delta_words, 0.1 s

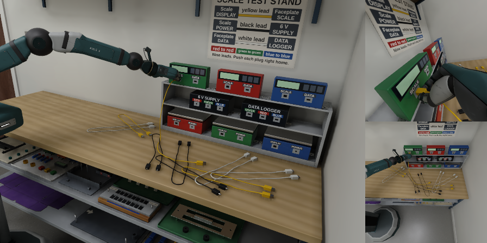R -16 288 1272, 36 51 78, 91 0 -42, 3, tips 14 35 124, 15 61 126, 6 45 63. Base. Camera 584, 2 37 93, 100 -5 0

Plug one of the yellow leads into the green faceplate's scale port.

R right 1 away 4 tipaway 0 open 4t500496500i499504500m500500500 B500500500
